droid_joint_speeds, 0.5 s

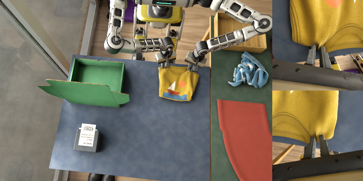R joints 87 5 -109 111 69 -73 91, 313 50 15, 16 6 -99, 35 -94 0, 12. L joints 96 61 -125 134 -118 62 -123, 320 209 15, 15 -6 -99, -39 -92 0, 11. Torso joints 379. Base. Camera 855 -78 1220, -29 -3 -96, -8 100 0

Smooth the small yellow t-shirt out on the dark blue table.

[0.00, 0.00, 0.00, 0.00, -0.01, 0.00, 0.01, 0.94, 0.00, -0.02, 0.00, -0.01, 0.02, 0.01, 0.00, 0.92, 0.000, 0.000, 0.000, 0.000]
